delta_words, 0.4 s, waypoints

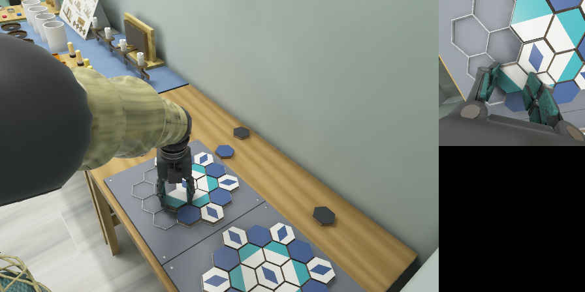R -77 645 566, 1 100 0, 99 -1 14, 55. Base. Camera 1488, 4 64 77, 100 -6 0

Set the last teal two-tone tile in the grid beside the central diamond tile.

R right 0 tipaway 0 open 15 B500500500
